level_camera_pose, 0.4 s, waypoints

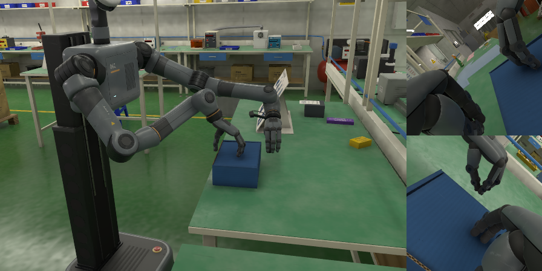R 81 530 1255, -10 99 2, 98 10 -15, 75, tips 16 2 124, 28 92 124, 6 94 124, -17 92 121. L 251 541 1274, -4 91 -41, 10 42 90, 0, tips 16 -40 123, 24 -51 125, 6 -51 125, -13 -52 121. Base. Camera 1413, -1 35 94, 100 2 0
R520633564490599502598510485075t500500500i500500500m500500500r500500500 L563635569496591459510542590000t500500500i500500500m500500500r500500500 B500500500

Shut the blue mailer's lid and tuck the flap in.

R520633564489599502598511485074m500497501 L563636568496591459510542590000t501497499i500503498m500501499
